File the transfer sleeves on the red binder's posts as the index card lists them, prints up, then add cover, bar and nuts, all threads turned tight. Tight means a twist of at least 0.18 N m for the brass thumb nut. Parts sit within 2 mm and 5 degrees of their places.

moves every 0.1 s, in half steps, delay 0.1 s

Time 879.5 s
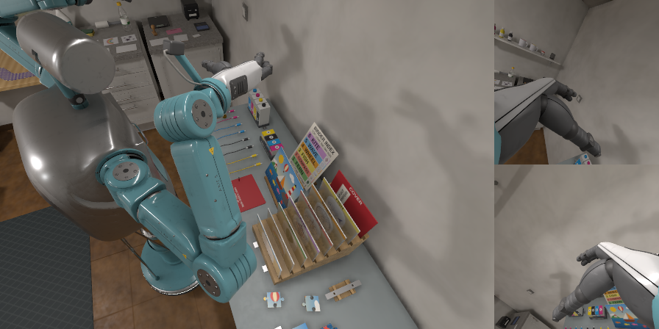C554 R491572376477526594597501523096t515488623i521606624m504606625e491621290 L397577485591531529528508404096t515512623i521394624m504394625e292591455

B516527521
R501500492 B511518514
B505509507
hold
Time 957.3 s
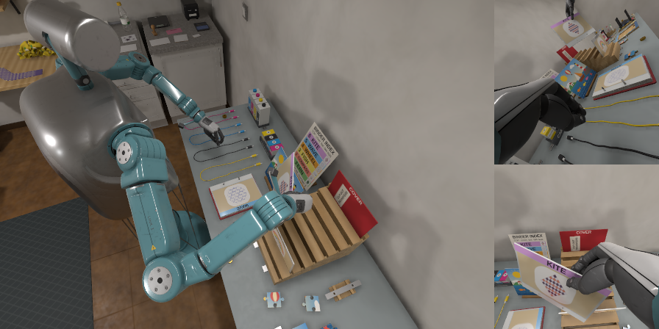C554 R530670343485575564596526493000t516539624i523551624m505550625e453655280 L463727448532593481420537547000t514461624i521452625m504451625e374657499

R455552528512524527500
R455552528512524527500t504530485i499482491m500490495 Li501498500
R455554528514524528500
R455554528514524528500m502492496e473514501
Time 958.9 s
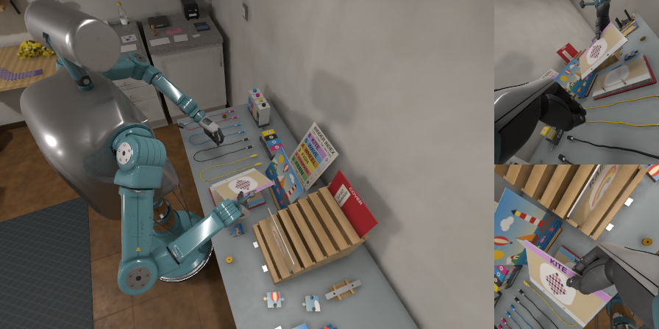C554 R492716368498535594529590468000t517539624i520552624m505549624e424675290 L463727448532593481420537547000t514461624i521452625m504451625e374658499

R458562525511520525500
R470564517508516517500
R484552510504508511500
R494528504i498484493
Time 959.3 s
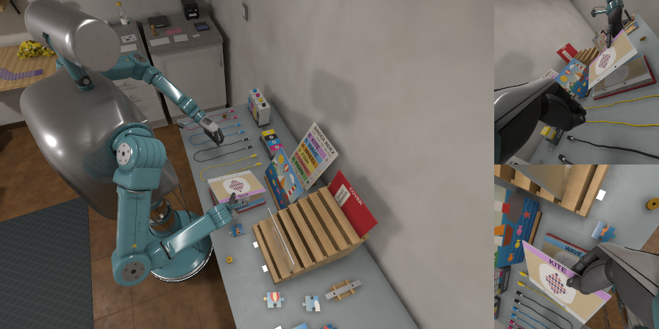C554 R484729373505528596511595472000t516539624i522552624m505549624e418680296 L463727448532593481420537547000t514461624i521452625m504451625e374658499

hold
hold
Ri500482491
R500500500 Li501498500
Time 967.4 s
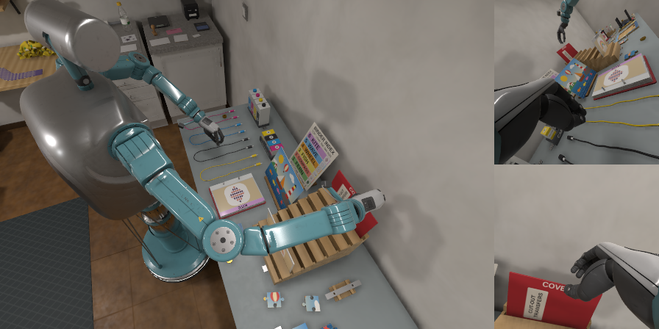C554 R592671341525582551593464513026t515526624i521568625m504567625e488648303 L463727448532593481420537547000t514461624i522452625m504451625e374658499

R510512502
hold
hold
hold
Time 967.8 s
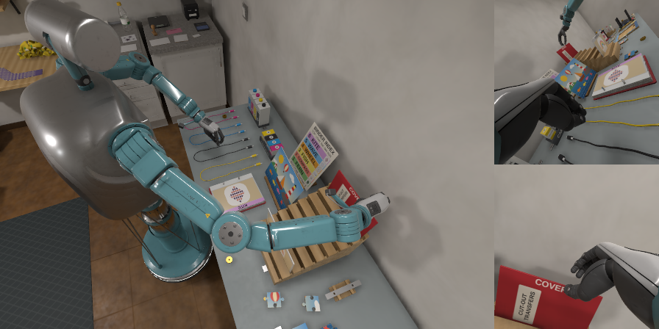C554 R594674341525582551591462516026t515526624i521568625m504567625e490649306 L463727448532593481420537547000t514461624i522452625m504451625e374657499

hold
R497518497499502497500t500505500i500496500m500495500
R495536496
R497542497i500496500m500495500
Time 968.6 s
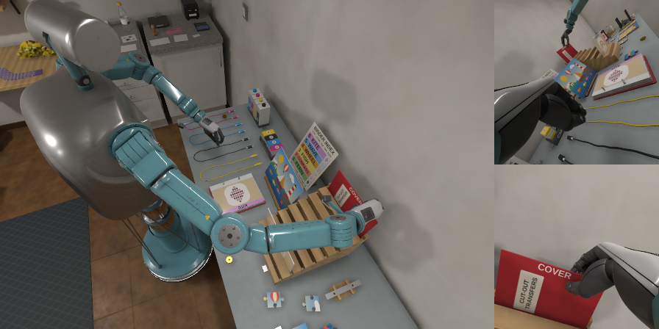C554 R594683340526582550591462515011t515534624i521561625m504558625e488654307 L464727448532593481420537547000t514461624i522452625m504451625e374657499

R500502500t500504500i500495500m500495500
Rt500504500i500495500m500495500
Rt500505500i500495500m500495500
Rt500499500i500495500m500500499
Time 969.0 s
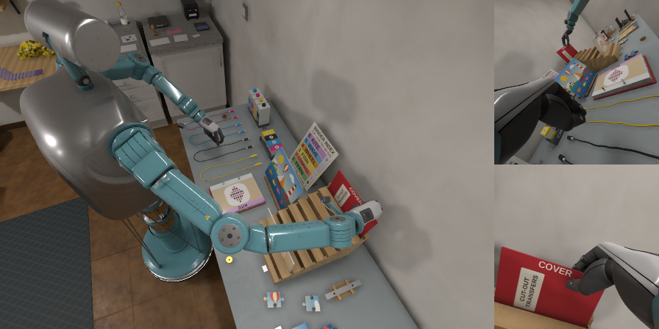C554 R594683340526582550591461515003t515537625i521555625m504554626e488654307 L463727448532593481420537547000t514461624i522452625m504451625e374657499

Rt500506498i500497499m500497499
Rt502519492i499490495m500494496
Rt503530486i498484491m500490495
Rt504532484i498482491m501489494e500514511
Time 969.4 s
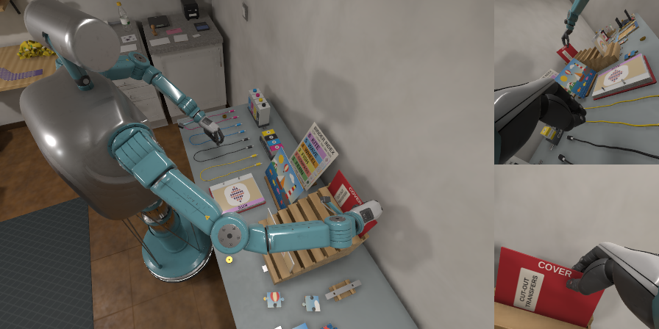C554 R594683340526582550591462515000t515539624i521553625m504553625e488654307 L463727448532593481420537547000t514461624i522452625m504451625e374657499

Rt504530485e501524518
Re499528522
R502494501499500502500e505516522
R503480503497496507500t503529486e516492518
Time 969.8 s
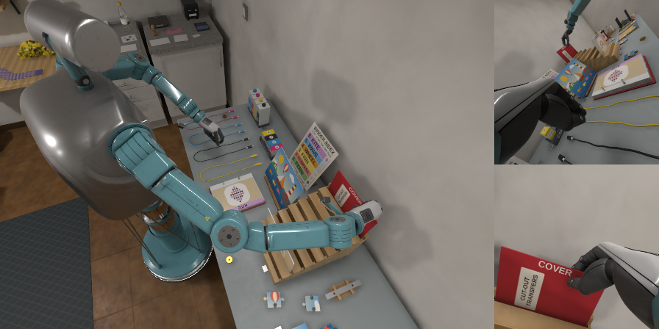C554 R594683340526582550591462515000t516540624i523553625m506553625e489658311 L463727447532593481420537547000t514461624i522452625m504451625e374658499

R505464504496492514500
R505452502494490517500
R502440501491490520500
R497432501491490520500
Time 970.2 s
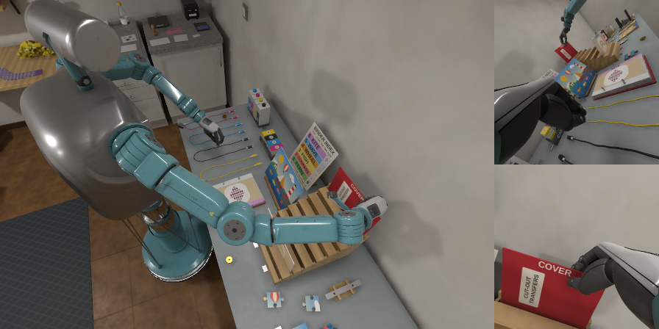C554 R594676341514586548594472522000t516540624i523552625m506552625e496648315 L464727448532593481420537547000t514461624i522452625m504451625e374658499

R481426503495494520500
R453428512501502522500 Li500497500
R432448520506508525500
R421482524510512526500e462532448
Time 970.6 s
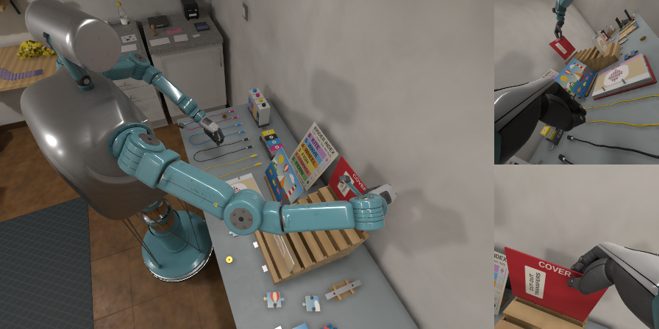C554 R587662342500589547596488524000t516540624i523552624m506552625e495643310 L464727448532593481420537547000t514461624i521452625m504451625e374658499

R421508524514516528500
R421526524515518529500
R418534526517520530500
R414536525517520530500
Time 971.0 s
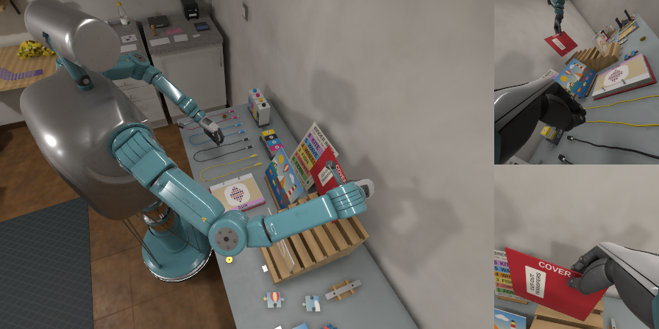C554 R570664348489583555599506512000t516540624i523551624m506552625e485653302 L464727448532593481420537547000t514461624i521452625m504451625e374657499

R415536523516520532500
R415536523516520532500
R414538525516520532500t504530485
R416538526515520531500
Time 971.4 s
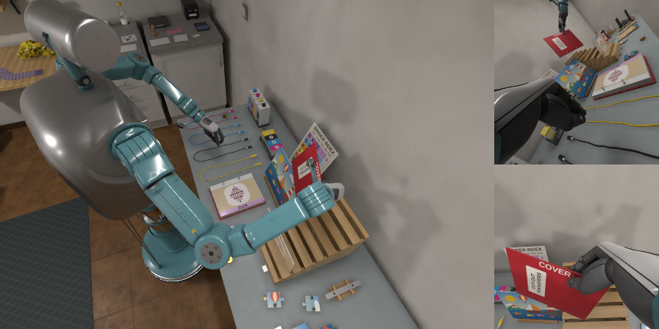C554 R552671354481572566596526498000t516540624i523551624m506552625e475666301 L463727448532593481420537547000t514461624i521452625m504451625e374657499

R417540524515520531500
R419540523516520532500e443544496
R421542524516520532500e440542497
R424544523515520531500
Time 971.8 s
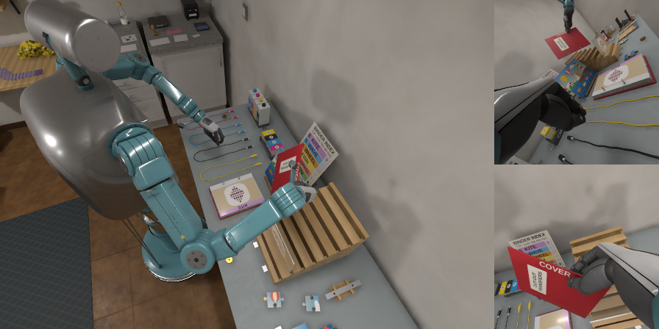C554 R535679359478560577587547488000t516540624i523551624m506552625e463676300 L463727448532593481420537547000t514461624i521452625m504451625e374657499

R425548521515520531500
R427550520515520529500
R428552518517520530500
R431552517516520532500
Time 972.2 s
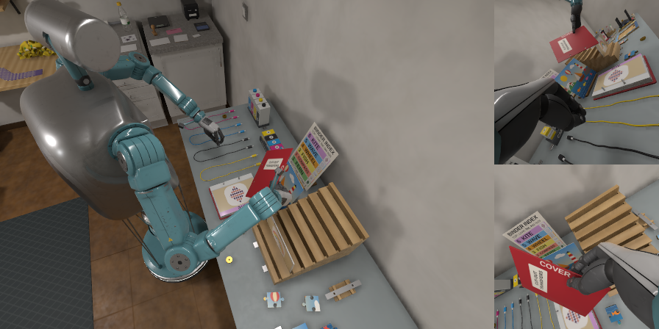C554 R519688364479546586573566482000t516540624i523551624m506552625e448685303 L463727448532593481420537547000t514461624i521452625m504451625e374657499

R433554516515520531500
R435558517515520531500
R438560516515518529500
R441560515515518529500
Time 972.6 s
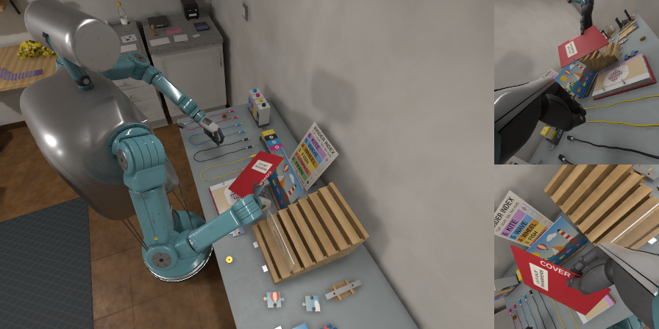C554 R505699368484532594553582481000t516539624i523551624m506552624e432691308 L463727448532593481420537547000t514461624i521452625m504451625e374657499

R441562513515520529500
R443566514515520531500e427496506
R446568513515520531500e437480485
R447568511515520531500e445474477
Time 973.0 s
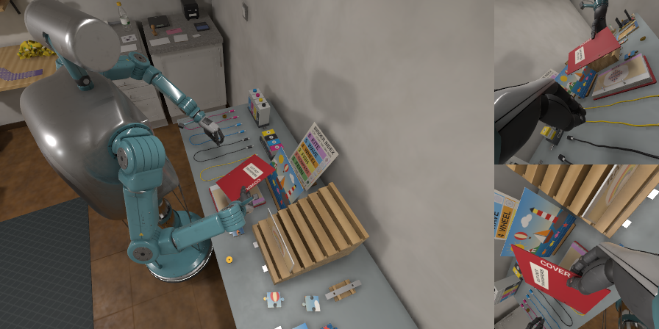C554 R494712371493518598532593485000t516539624i523551624m506552624e417690310 L463727448532593481420537547000t514461624i521452625m504451625e374657499

R450570508514520528500e455476478
R464570508511514520500t505531485e476478476
R476562505507510514500e495482476
R490540502e505486478
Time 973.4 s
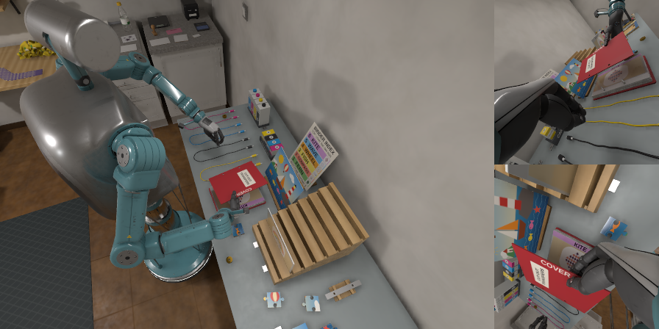C554 R485726373502509600514599491000t517539624i523551624m506551624e411686305 L463727448532593481420537547000t514461624i521452625m504451625e374657499

R498518499e507492484
Re507496490
hold
hold
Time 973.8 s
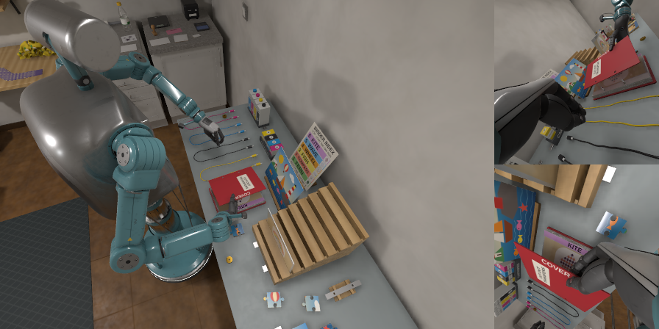C554 R484730373504509600512599491000t517539624i523551624m506551624e412685303 L463727448532593481420537547000t514461624i521452625m504451625e374658499

hold
R497520497501502498500
R495538496t504531484m499492496e497500503
R495540498501502498500e503498497
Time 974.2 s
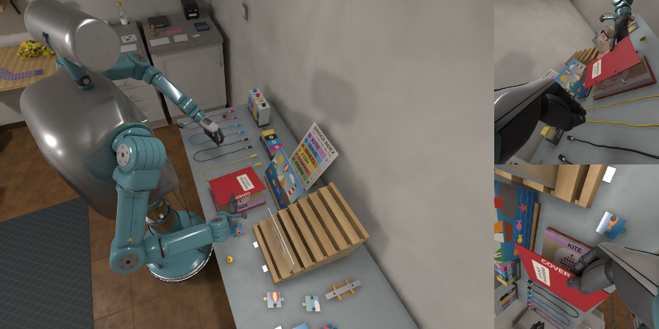C554 R484733373505508600512599491000t517539624i523551624m506551624e412685304 L463727448532593481420537547000t514461624i521452625m504451625e374657499

R497530497501502498500e506496492
R499524497e503500497
R500518500498502499500
R499512502495500498500
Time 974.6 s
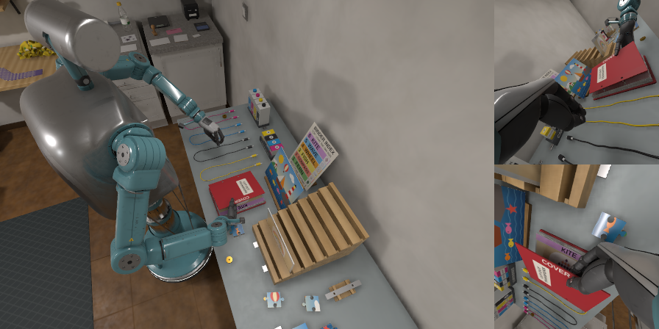C554 R483739372506508600513599491000t516539624i523551624m504551624e413685303 L463727447532593481420537547000t514461624i521452625m504451625e374657499

R499506502493500497500 Li501498500
R499502502495500498500
R499500502496500498500
hold
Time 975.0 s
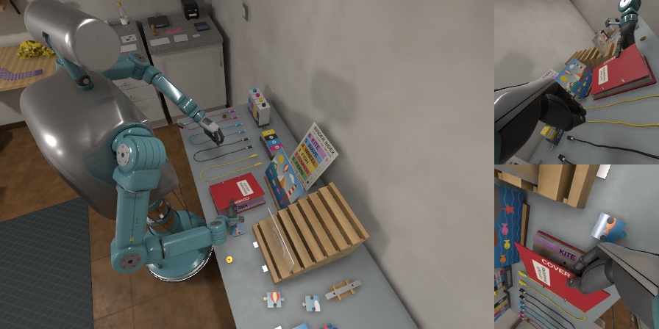C554 R483741373506512599515598487000t516539624i523551624m504551624e412685303 L463727448532593481420537547000t514461624i522452625m504451625e374657499

hold
Rt503525489i497487494m501494497
Rt501509497i499496498m500498499
Rt500499500i500501500m500501500
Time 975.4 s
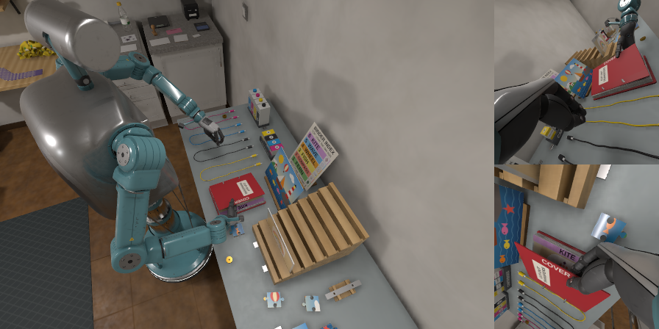C554 R483741373506513599515598487000t516539624i523551624m505551624e412685303 L463727448532593481420537547000t514461624i522452625m504451625e374657499

R500500500499500502500t500499500i500501500
R501498503492500503500t500499500i500502500m500502500
R502496505483502508500t500499500i500502500m500502500
R504494506477502512500t500495499i501506500m500507500
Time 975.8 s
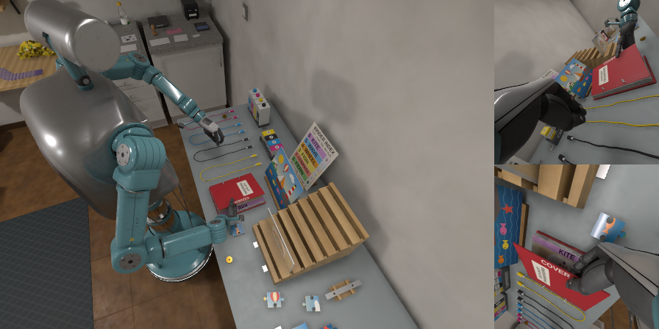C554 R483740373506517598513598483002t516536625i523553624m504553625e413685303 L463727448532593481420537547000t514461624i522452625m504451625e374657499

R503492508475502513500t500490499i500513500m500514500
R505492509472502514500t499491500i499512501m500516500
R505492509472502514500i499510501m500510500
R503496508471502511500i498506501m500502501
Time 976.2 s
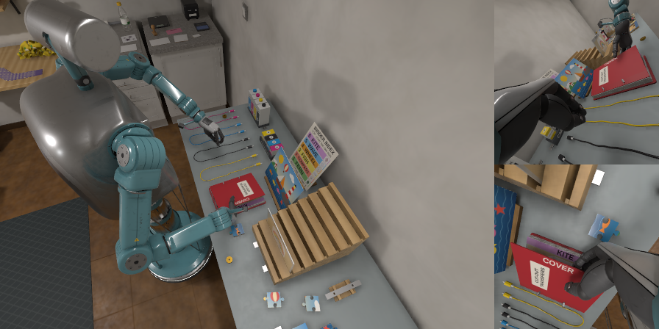C554 R484740374505535593503593464025t516528624i523566625m504568625e419687303 L463727448532593481420537547000t514461624i522452625m504451625e374657499

R504502506470502508500i498503500m500498501
R504508506469500506500i498500500
R501512507470500504500i500498500m500497500 Li500498500
R503514503471500502500
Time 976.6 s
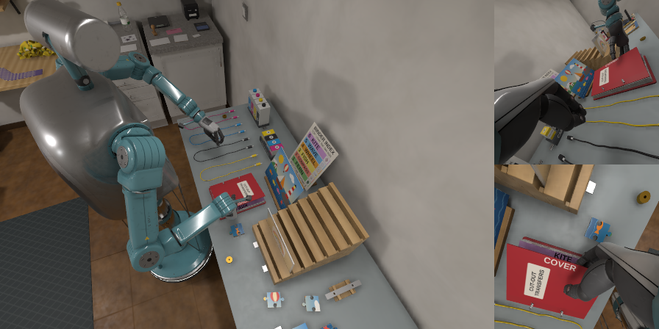C554 R485741375504555583498583445028t515526625i520570625m504569626e426690307 L463727448532593481420537547000t514461624i522452625m504451625e374657499

R504514495473500501500
R513508477482500501500i500499500
R518496460491500500500m500501500
R516466459494500499500
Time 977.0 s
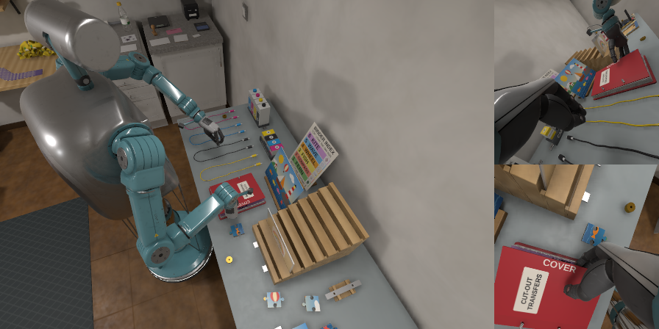C554 R486744372503568573497573432026t515526625i521568625m504566626e430690307 L463727448532593481420537547000t514461624i522452625m504451625e374657499

R513438471494500499500e522484475
R512426479496500500500m500500499
R513432482
R509458489
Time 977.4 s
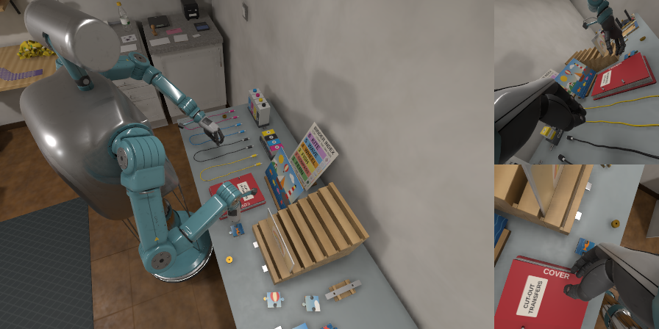C554 R489732366504571571497571430027t515526625i521568625m504568625e434687303 L463727448532593481420537547000t514461624i522452625m504451625e374658499

R504484495
hold
hold
R500500500
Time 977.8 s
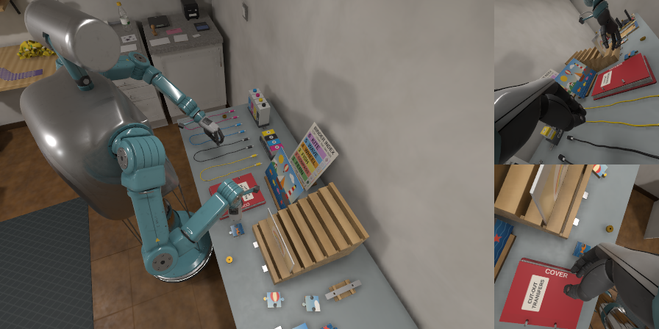C554 R490728365503570571497571430027t515526625i521568625m504568625e435687302 L463727448532593481420537547000t514461624i522452625m504451625e374658499

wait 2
B499499501
B497495502
B493489504
B489483507
R502500496 B485477510
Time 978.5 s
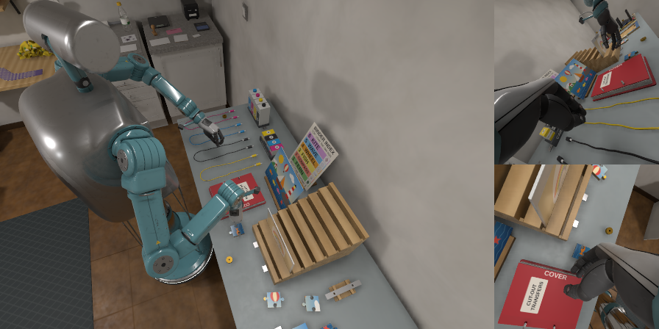C554 R491728361503571571498571430027t515526625i521568625m504568625e437687298 L464727444532593481419537546000t514461624i522452625m504451625e373658494

B482472512
Li500497500 B479467513
B477462515
B474457518
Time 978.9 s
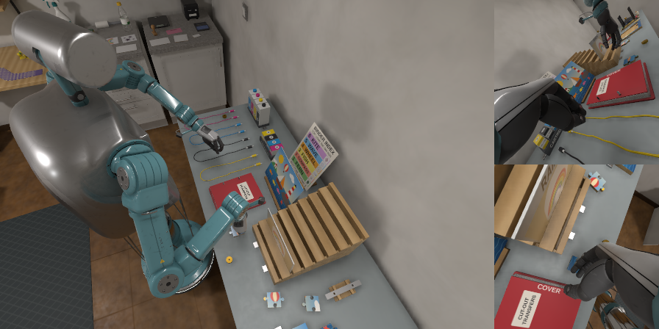C554 R495728349500571571501571429027t515526625i521568625m504568625e443687283 L464727430533593482418537542000t514461624i521452625m504451625e372658477

B471453520
B469450521
B468447522
B466445523
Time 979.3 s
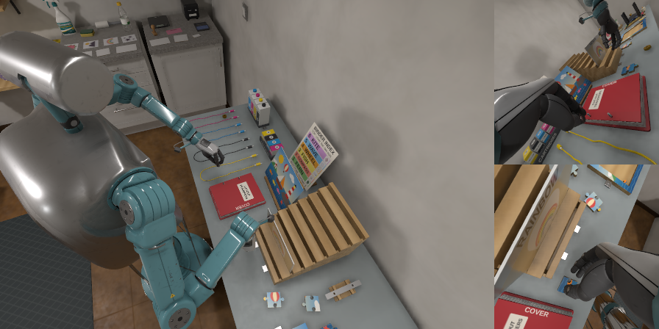C554 R503728331495570571505571430027t515526625i521568625m504568625e455687262 L466727410534593485415537537000t514461624i521452625m504451625e372658451

B464443524
B463441524
B463439525
B463439525
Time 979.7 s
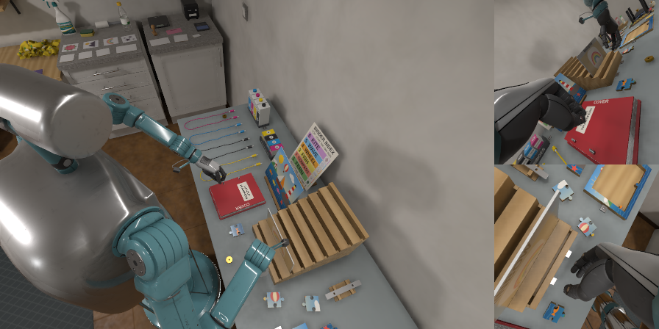C554 R513728310490570570511571430027t515526625i521568625m504568625e471687238 L471727386535593487412537530000t514461624i521452625m504451625e373658420

B463439525
B464440525
B464441524
B465443523
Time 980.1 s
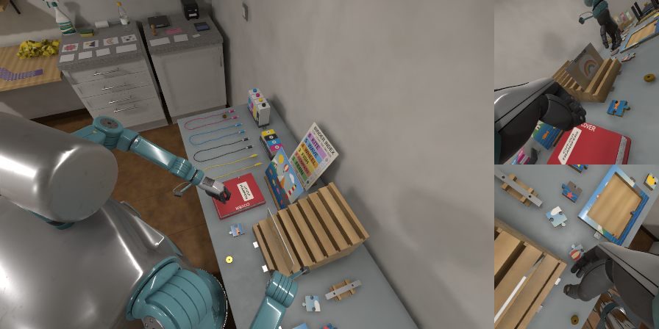C554 R525728289484570569516571431027t515526625i521568625m504568625e488687214 L477727362536593490410537524000t514461624i521452625m504451625e377658388

B466446523
B468449522
B470452520
B473455518
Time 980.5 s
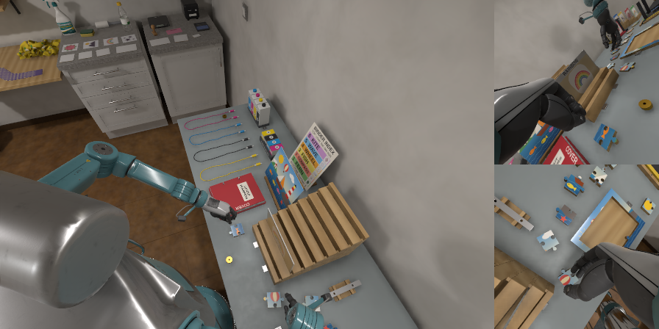C554 R537728272480570568521571433027t515526625i521568625m504568625e505687195 L484727342537593493409537518000t514461624i521452625m504451625e382658361

Li501497500 B476460517
Li501497500 B478465515
Li501497500 B481470513
B484475510
